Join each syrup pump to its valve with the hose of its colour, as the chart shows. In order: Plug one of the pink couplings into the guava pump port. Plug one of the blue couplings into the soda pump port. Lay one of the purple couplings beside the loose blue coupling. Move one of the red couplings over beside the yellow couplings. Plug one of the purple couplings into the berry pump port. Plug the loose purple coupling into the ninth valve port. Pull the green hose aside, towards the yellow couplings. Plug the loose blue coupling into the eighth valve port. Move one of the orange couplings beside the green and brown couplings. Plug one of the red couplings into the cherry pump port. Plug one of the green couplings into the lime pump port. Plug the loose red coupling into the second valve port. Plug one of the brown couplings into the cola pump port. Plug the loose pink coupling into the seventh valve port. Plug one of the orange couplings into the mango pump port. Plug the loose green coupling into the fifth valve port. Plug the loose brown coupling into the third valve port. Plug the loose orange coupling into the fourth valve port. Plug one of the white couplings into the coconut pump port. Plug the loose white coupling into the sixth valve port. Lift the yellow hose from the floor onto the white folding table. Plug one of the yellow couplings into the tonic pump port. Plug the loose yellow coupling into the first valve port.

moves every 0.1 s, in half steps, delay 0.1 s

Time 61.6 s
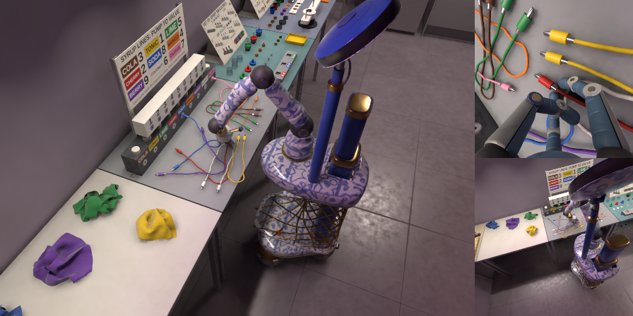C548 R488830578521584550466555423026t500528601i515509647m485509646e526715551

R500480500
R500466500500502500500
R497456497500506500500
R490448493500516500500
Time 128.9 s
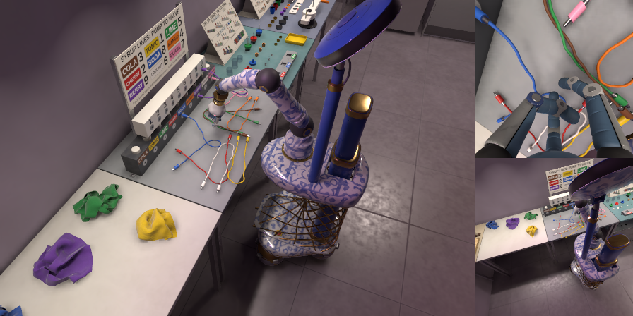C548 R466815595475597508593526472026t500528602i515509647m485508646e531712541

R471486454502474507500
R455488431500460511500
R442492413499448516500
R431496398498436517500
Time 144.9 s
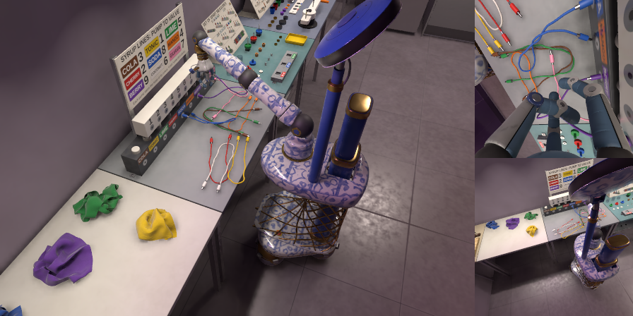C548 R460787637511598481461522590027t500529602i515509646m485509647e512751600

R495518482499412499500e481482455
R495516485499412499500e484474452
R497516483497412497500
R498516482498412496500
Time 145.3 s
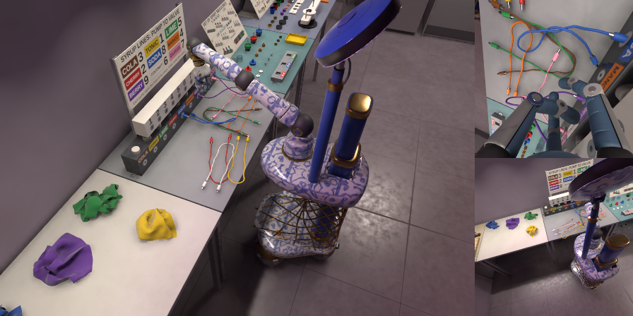C548 R459791633521597490416523548027t500529602i515509646m485509647e508747590

R498518482500412494500
R498516482500412494500
R495514482501412493500
R491516483503412491500
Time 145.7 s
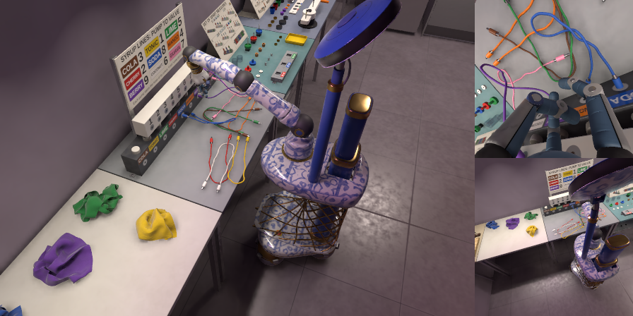C548 R458795630526597504404526488027t500529602i515509646m485509647e508740579

R487518482505412491500
R478520485505412491500
R471522487508412491500e508474456
R466526490510412493500e510476457
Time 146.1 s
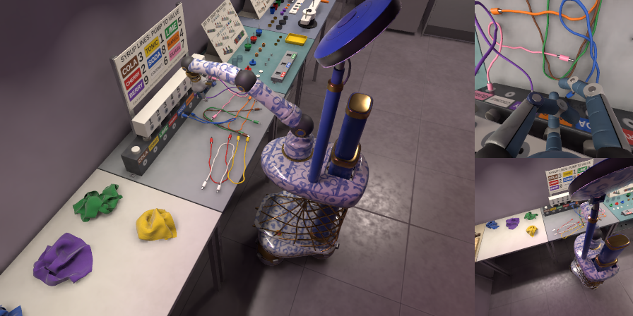C548 R455799627523595523432532435027t500529602i515509646m485509647e510732570

R464526489513414495500
R466526490514414497500
R467526488515414498500
R471526487516416501500
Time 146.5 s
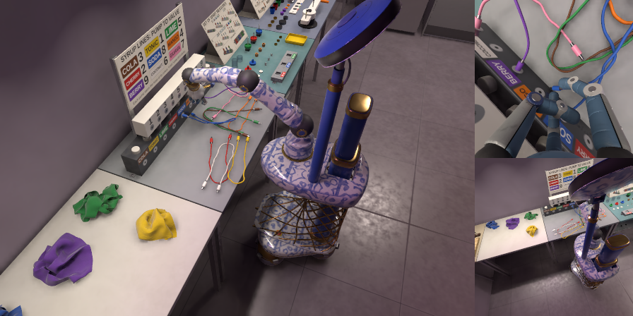C548 R448805626507591541485541410027t500529602i515509646m485509647e512727562

R475528485514422505500
R481534488513434507500
R486538492509448505500
R489544498506464505500
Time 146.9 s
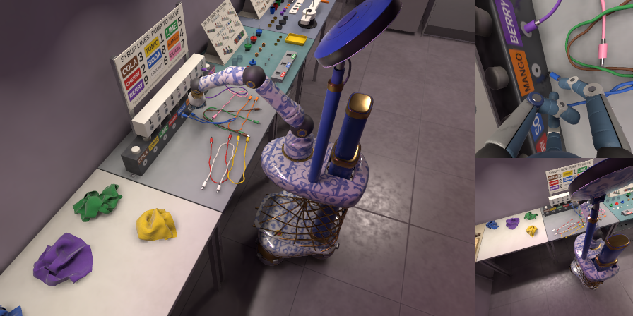C548 R442811623481586547533551420027t500529602i515509646m485509647e518721561

R493546502504480504500
R496542504501490501500
R497536506
R497526506
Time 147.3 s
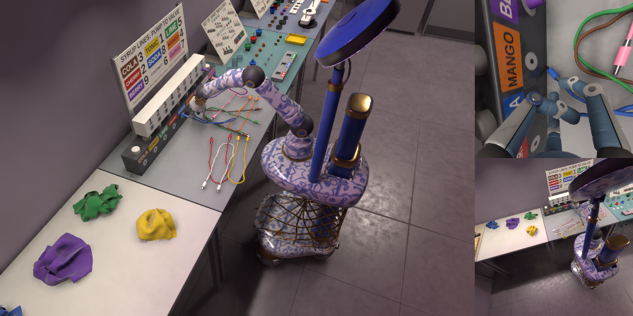C548 R439820623471584546546554430027t500529602i515509646m485509647e517722562

R497518503
R500512503
hold
hold
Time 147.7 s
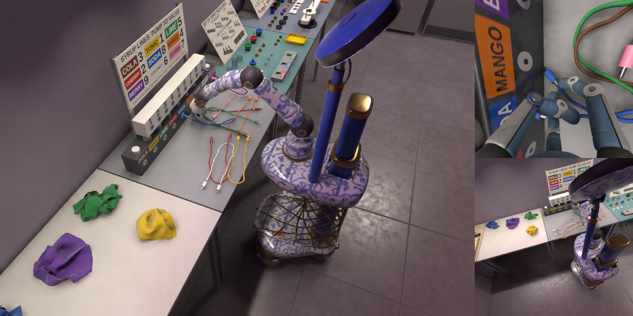C548 R439824624470584545546554429026t500529602i515509646m485507646e516724563

R499504501
hold
R496504504499504499500
R493506507494508495500
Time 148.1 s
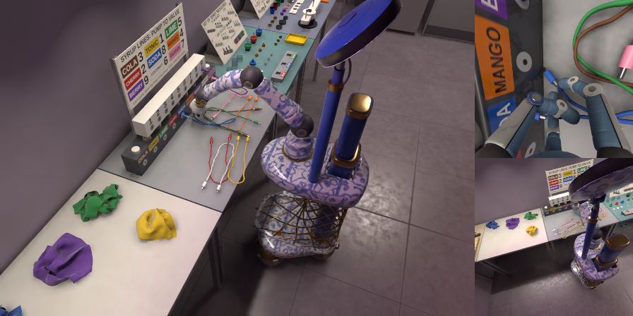C548 R439824624470584545546554429026t500529602i515509646m485507646e516724564

R489510509490512490500
R486514512485516489500
R486518512487514491500
R490520510491510495500
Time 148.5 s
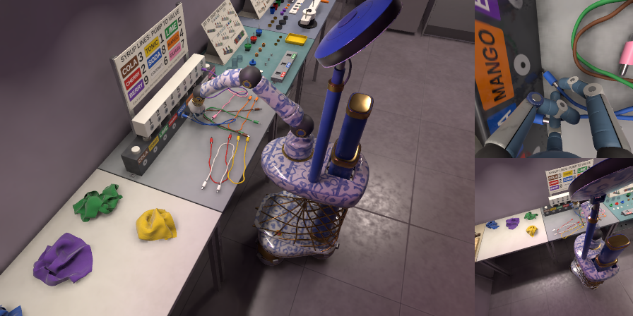C548 R438825625477589540544546423026t500529602i515509646m488511646e514727569

R492520506m493494501
R492520506m488490501
R492518506m487491502
R492516506503504497500m485492502
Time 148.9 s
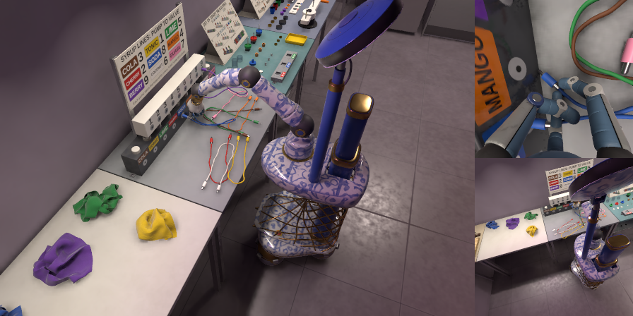C548 R438827625479591536542541419026t500529602i515509646m489512646e513729572

Rm484492503
Rm483493502
Rm484492502
R486514506m486491500
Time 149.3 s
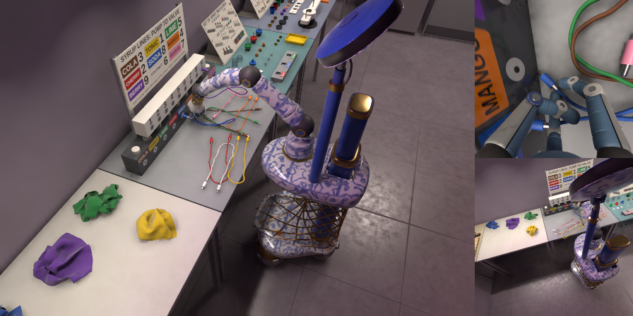C548 R438827625478591535543541420028t500529602i515509646m485511648e513729572

R483516506m489490499
R482518508m491488499
R480520506m492488499
R479520508m492488499
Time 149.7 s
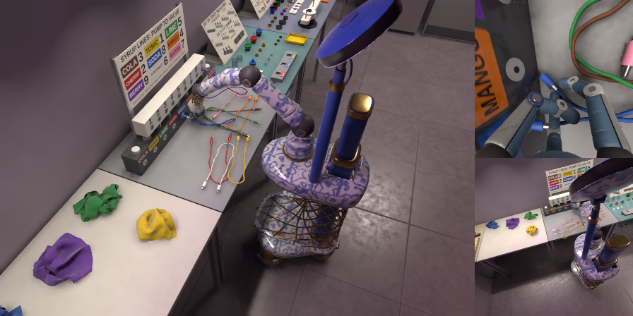C548 R438828626478591535544541420027t500529602i515509646m485510647e513729573

Rm491488500
Rm489490501
Rm487491502
Rm484492502
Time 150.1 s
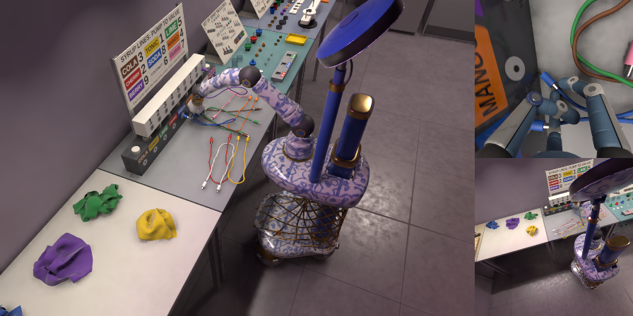C548 R438828625477591535544541421025t500529602i515509646m488509646e513729573

Ri489494497m492494502
Ri487493495m511488494
Ri487493494m511486493
Ri489493494m508487494
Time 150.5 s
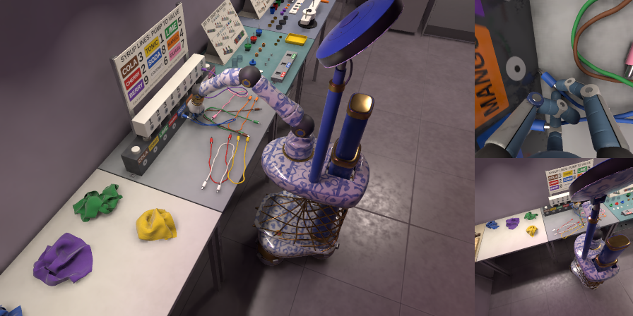C548 R437828625477591535544541420019t500529602i508505644m491511646e513729573

Ri485494492
Rm506489494
Rt500499499m508489494
Rt500499498
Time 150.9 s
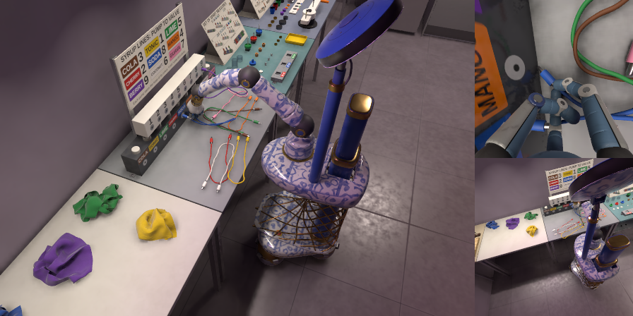C548 R437828625478591535544541420016t500529602i509502645m494508645e512730572

Rm509488493
Rm509488493
hold
hold
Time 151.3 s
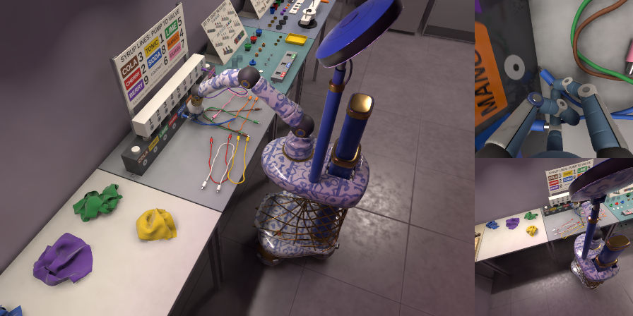C548 R437829625478591535544541420015t500528600i510502645m494507645e512730572

R492504509
R497492509504506496500
R506472511508502494500
R516454515514494494500t500501502
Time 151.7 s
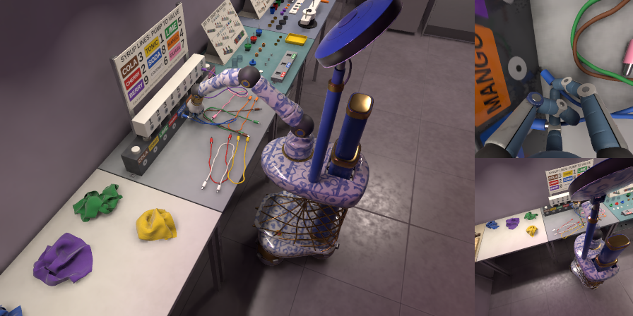C548 R437827626479591536544542421014t500528600i509499644m494504645e513729572

R535432521525482493500t500500499i486500493m511493493
R551416528535468494500e551440454
R561408540541456494500m512494494
R567408551542448493500i486500493m512493493
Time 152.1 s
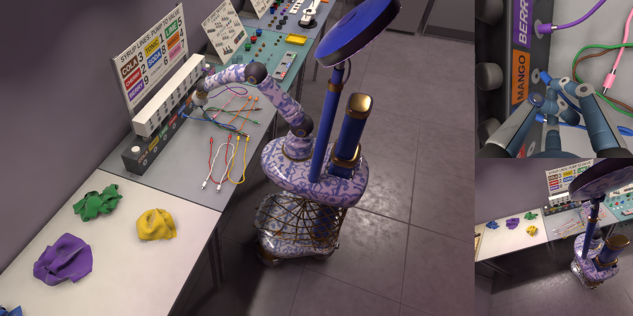C548 R447809633472581552561556444013t500528599i508497644m493501645e524717564

R569412558541444489500t500500501i486498493
R564418560535446483500m512493493
R547430558525458476500
R527442556517470472500
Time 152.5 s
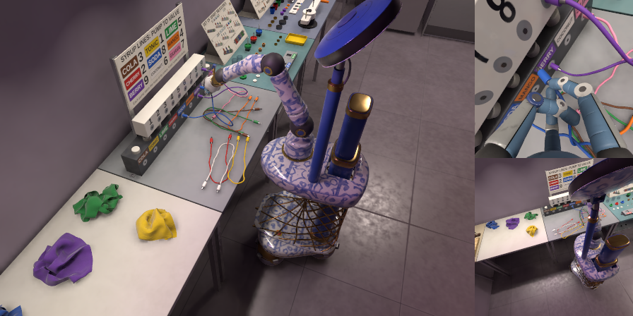C548 R458793643460571558579558483014t500528600i508495643m493498645e537708564

R506462546509482473500e521502545
R491478536506490476500e506512552
R483490528502498483500e495516550
R479496519500502489500t500500499i486500493m512494493e486518539
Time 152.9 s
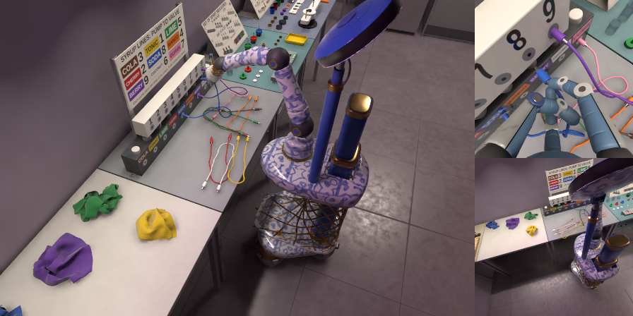C548 R459786652467574558590543496014t500528601i508494643m493498645e543708573

R483500509498504493500i486498492m512493492e485514525
R489500503i486497492m511492492
R496500502499502499500t500500501
R497500500i486499493m511493493
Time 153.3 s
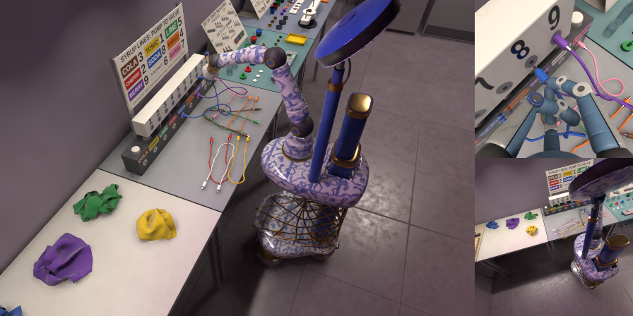C548 R457786654471576558592539494016t500528600i508491642m493495644e541711579

Rt500500502i486499493m512494493
hold
hold
R503500500
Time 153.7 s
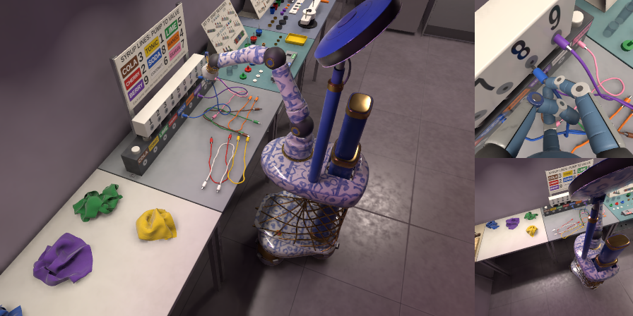C548 R456786654472577558592539493018t500528602i507489642m493492644e541711579

R506500497
R507500498502498504500
R504502501503496508500
R504502504505496515500
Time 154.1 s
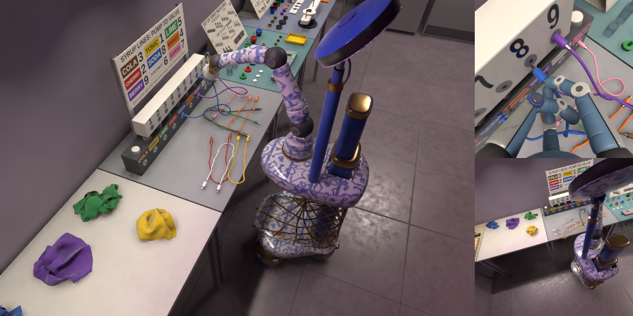C548 R457786654470576558591541495019t500528602i507489642m493492644e542710579

R507504504505496518500
R510504504506496520500
R510504504506494520500
R506504503505494515500
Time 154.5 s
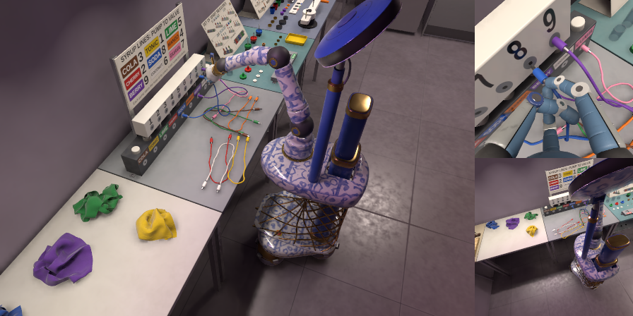C548 R458787655459568560585552499019t500528602i507489642m493492644e544708576

R503502503503496511500
hold
R500500500500500503500
hold
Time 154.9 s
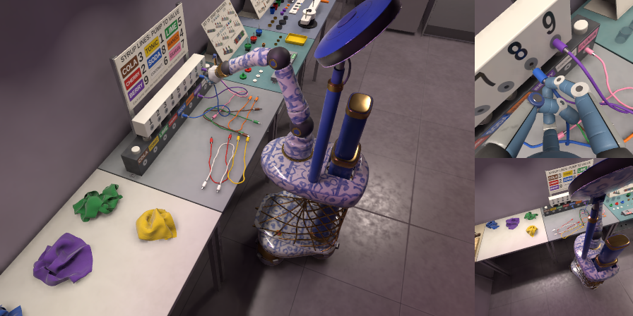C548 R459787655452564560581559502019t500528602i507489642m493492644e544707573

hold
R503500503501502501500
R502502504503504503500
R497502503
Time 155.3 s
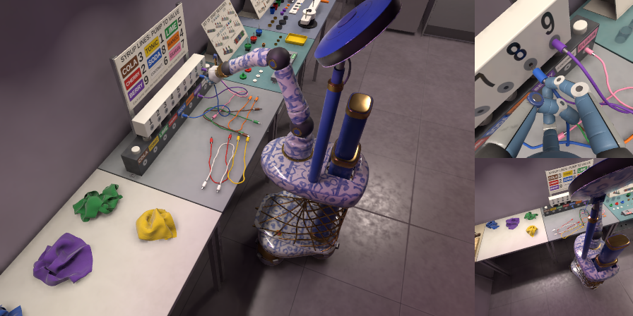C548 R459787656452563561581559502019t500528602i507489642m493492644e544707573

R496500502501500501500
R494500503
R492500503
R487498505
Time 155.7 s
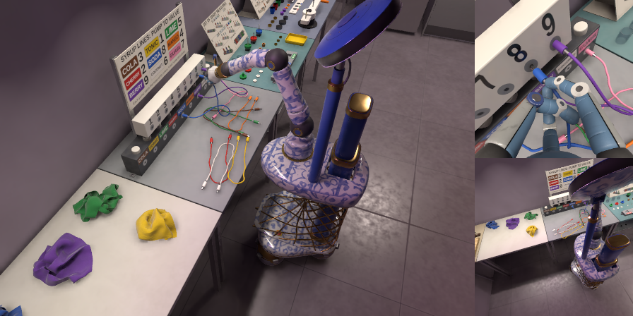C548 R458787656452562562580560502019t500528602i507489642m493492644e542708571

R489496506
R487496502
R486498503t500500498
Rt500500499m512493492
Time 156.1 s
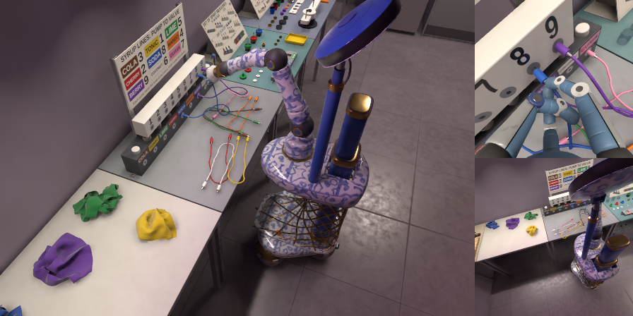C548 R456787657452562562580560502018t500528602i507490642m493493644e541709573

R493500502m511492492
Rt500500501m511491492
hold
Rt500500502m511491492
